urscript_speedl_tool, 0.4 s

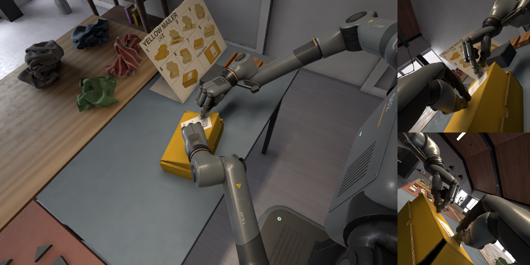R -48 660 519, -53 74 -40, -59 -67 -45, 0, tips 15 40 123, 24 49 124, 6 45 63, -14 42 56. L -72 667 420, -15 88 44, 26 47 -84, 0, tips 10 -42 123, 24 -47 121, 6 -44 65, -13 -42 58. Base. Camera 794, -8 83 55, 100 10 0

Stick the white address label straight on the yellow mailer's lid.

speedl(in_tool([-0.001, 0.010, -0.004, 0.00, 0.00, 0.00]), a=5) # right
rq_move(254) # right
set_thumb([0.000, 0.000, 0.000]) # right
set_index([0.000, 0.000, 0.000]) # right
set_middle([0.000, 0.000, 0.000]) # right
set_ring([0.000, 0.000, 0.000]) # right
speedl(in_tool([0.001, 0.003, 0.002, 0.00, 0.00, 0.00]), a=5) # left
rq_move(255) # left
set_thumb([0.003, -0.020, -0.007]) # left
set_index([-0.002, 0.020, -0.007]) # left
set_middle([0.000, -0.001, 0.001]) # left
set_ring([0.000, -0.001, 0.001]) # left
set_base([0.000, 0.000, 0.000])
